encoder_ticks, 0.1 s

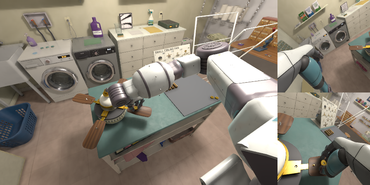R joints 97 42 -105 126 57 -111 155, 530 -186 122, 0 0 -100, 34 -94 0, 19, tips 22 39 153, 34 78 154, 9 78 154. L joints 13 84 46 125 90 -98 31, 455 477 558, 0 0 -100, -100 0 0, 119, tips 21 14 152, 30 -130 154, 6 -130 154. Torso joints 528. Base. Head -25 46. Camera 151 -34 685, 63 -29 -72, -42 -91 0
3151,2531,851,3477,2698,786,3808,19,22,39,153,34,78,154,9,78,154,2201,3001,2569,3469,3068,934,2396,119,21,14,152,30,-130,154,6,-130,154,528,0,0,2048,1763,2572

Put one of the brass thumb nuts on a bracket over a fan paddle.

3184,2565,801,3528,2595,864,3650,27,22,33,153,34,83,154,9,84,154,2202,3002,2570,3469,3068,933,2396,119,21,14,152,30,-130,154,6,-130,154,528,0,0,2048,1764,2572
